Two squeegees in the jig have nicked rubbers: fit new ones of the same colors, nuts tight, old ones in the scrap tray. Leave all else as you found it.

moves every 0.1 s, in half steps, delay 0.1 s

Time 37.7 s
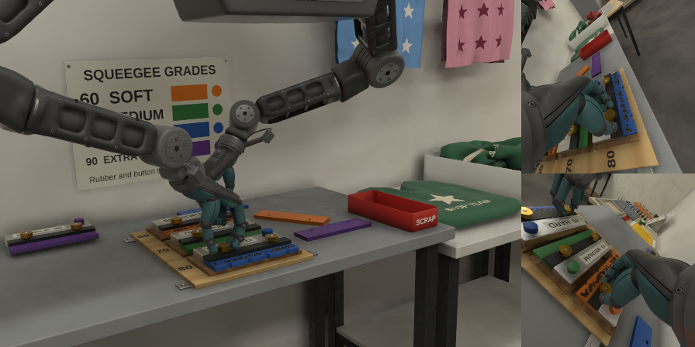C512 R474585554501600501428501430017t516530624i524563626m506562625r490543556e572506589 L480584493498600501427500432029t515475624i524431625m506431625r490459562e401498422

R498500499498408499500 L501500503498592499500r500500502
R498500499498402499500t499509498 L499502502498598499500t500496500i500504500m500504500e462518610
R500500500500392500500 L500502500498608499500t500495500
R500498500500386500500 L504500498497614498500i500504500m500504500
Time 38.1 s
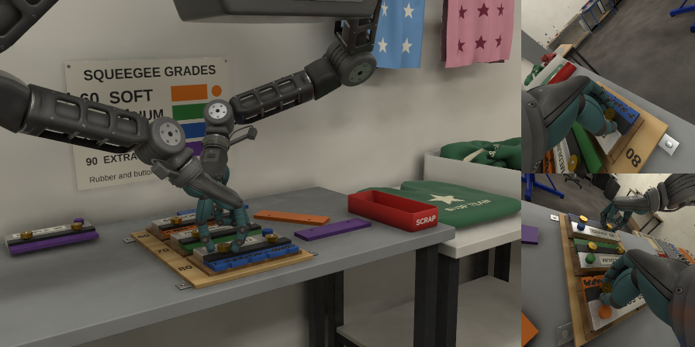C512 R474585554500600500491500400018t516530624i524563626m506562625r490544556e556504594 L480585493499600502400499496025t515473624i524433625m506433625r490460566e392500441

R499498502501400498500 L502498501498602499500t500496500i500504500m500504500
R499498502501426498500t500508498i500495499m500497499 L500498500498576499500t500501500i500504500m500504500
R501500498501478498500t500503499i500498499m500499499 L501500498497524501500t501498500i499501500m500500499
R500500500500528500500t500499500i500501500m500501500 L500500500497472501500t501493498i499502499m500501499r500500498
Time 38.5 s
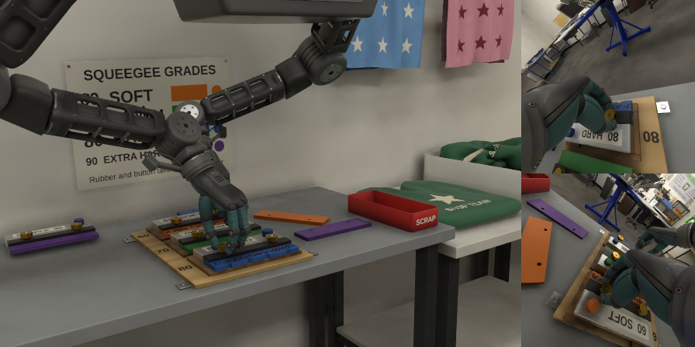C512 R474585554501600500550500414018t515530624i524562626m506562625r490544556e538503594 L480584493500600502416499554020t515471624i524436626m506437625r490460566e392505461

R501500498500576500500t500497500i499503500m500503500 L501502498499424502500t501489497i499504498m500503498r500500497
R501500498500604500500t500495500i499505500m500504500 L501500498500396500500r500500497
R501500498500612500500t501496500i500507500m500505500r500498504 L501500498501388498500t501490498i499506499m500505499r500500497
R502500501500608500500i500504500r500499505 L501500498501392498500r500500497
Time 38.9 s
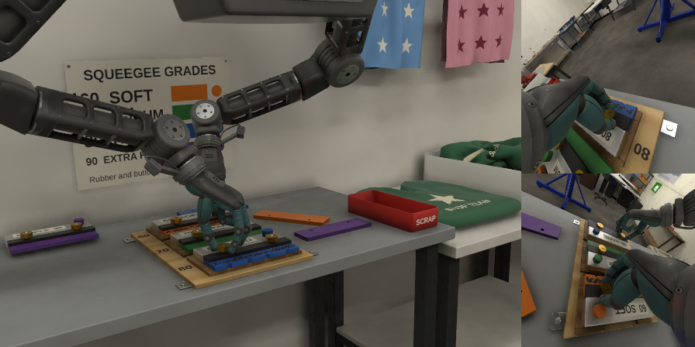C512 R474585554501600500509500400024t514527624i523566626m506566625r490544556e549505594 L480584493499600501401499514017t514469624i524436625m506437624r490460563e391502449

R500500500502600501500r500499505e589498488 L503498499501400498500i499505499r500500497
R500500500501590503500r500499505 L503500499500410500500t502490497r500500497
R501500498501582503500r500499505 L503500499502416501500
R501500498499580502500r500499504 L500500500502418501500t503490497r500499498e564494417
